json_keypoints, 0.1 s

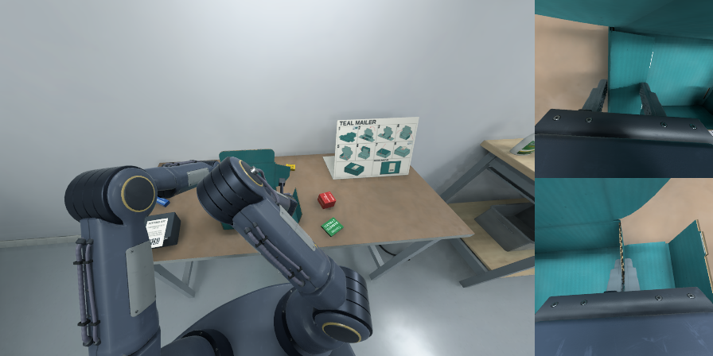R 485 -234 36, 64 -17 -75, -26 -97 0, 2. L 515 -19 59, -1 -13 -99, -27 -95 13, 50. Base. Head -20 46. Camera 47 -27 699, 65 -24 -73, -34 -94 0
{"right": {"points": [407.7, -214.2, 126.0, 487.4, -223.7, 36.1, 481.7, -245.3, 36.0]}, "left": {"points": [517.0, -3.0, 178.3, 505.9, -52.2, 63.9, 524.9, 15.0, 54.8]}, "base": [0.0, 0.0, 0.000], "head": [-0.350, 0.811]}

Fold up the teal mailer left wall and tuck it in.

{"right": {"points": [408.6, -213.9, 116.2, 487.4, -223.8, 25.6, 482.4, -243.2, 25.6]}, "left": {"points": [501.2, -14.6, 158.4, 509.0, -50.5, 39.6, 526.8, 12.5, 39.7]}}
